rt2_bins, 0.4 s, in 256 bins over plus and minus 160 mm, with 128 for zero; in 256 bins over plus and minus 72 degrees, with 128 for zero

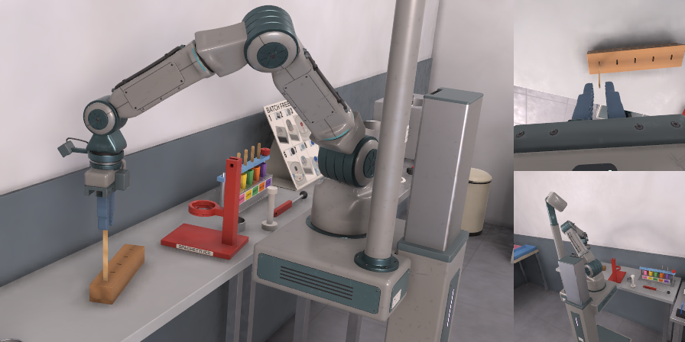R 430 374 174, 1 -1 -100, 35 -94 1, 16. Base. Camera -437 1356 701, 45 -84 -30, -87 -49 7

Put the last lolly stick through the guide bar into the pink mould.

0 128 128 107 128 128 128 218 128 128 128
